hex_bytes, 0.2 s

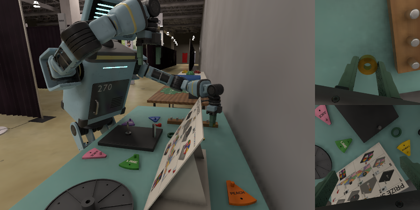R -33 16 764, 0 100 0, 60 0 80, 110. L 335 387 966, 0 100 -1, 62 0 78, 31. Base. Camera 433, 0 27 96, 100 0 0

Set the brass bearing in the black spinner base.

8008008008008008000008287D27FA800800800FFF800800800
